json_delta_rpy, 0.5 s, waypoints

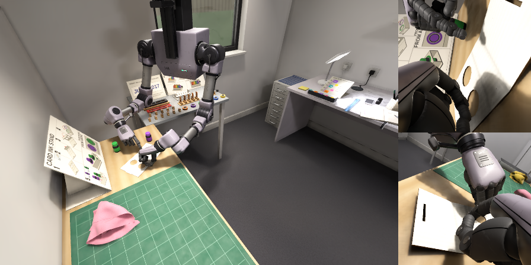R 430 -107 38, -6 21 -98, 49 86 15, 0, tips 33 78 94, 26 105 123, 5 40 64, -11 38 58, -27 36 55. L 525 34 17, 54 -6 -84, -10 99 -13, 0, tips 15 -39 107, 21 -47 108, 5 -45 63, -12 -43 56, -28 -40 51. Base. Camera 975 604 731, -71 -37 -60, -44 90 -3

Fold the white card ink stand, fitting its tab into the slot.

{"right": {"position": {"x": 7.1, "y": -5.4, "z": 6.0}, "rotation": {"roll": -0.1, "pitch": 0.7, "yaw": -0.3}, "thumb": {"thumb_x": 0.0, "thumb_y": 0.0, "thumb_z": -0.1}, "index": {"index_x": 0.3, "index_y": 5.1, "index_z": -2.0}, "middle": {"middle_x": 0.0, "middle_y": 0.0, "middle_z": -0.1}, "ring": {"ring_x": 0.2, "ring_y": 0.0, "ring_z": -0.1}, "little": {"little_x": 0.0, "little_y": 0.1, "little_z": 0.7}}, "left": {"position": {"x": -0.9, "y": 1.8, "z": 0.0}, "rotation": {"roll": 0.0, "pitch": -0.1, "yaw": 0.0}, "thumb": {"thumb_x": 2.0, "thumb_y": -7.9, "thumb_z": -2.8}, "index": {"index_x": 0.0, "index_y": 5.3, "index_z": -4.2}, "middle": {"middle_x": 0.0, "middle_y": -1.0, "middle_z": -2.5}, "ring": {"ring_x": 0.0, "ring_y": -1.0, "ring_z": -1.6}, "little": {"little_x": 0.0, "little_y": -1.0, "little_z": -1.6}}, "base": {"forward": 0.2, "left": 0.4, "turn_left": 0.0}}
